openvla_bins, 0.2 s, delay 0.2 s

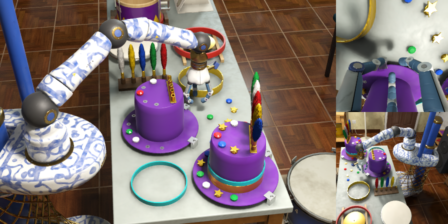R 110 -55 1920, -1 76 65, 14 64 -75, 37, tips 0 -27 146, 23 13 146, -23 13 147. Base. Camera 1260, -2 -77 -64

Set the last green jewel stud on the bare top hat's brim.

136 140 130 129 128 129 67 128 128 128 128 128 128 128 128 128 128 128 128
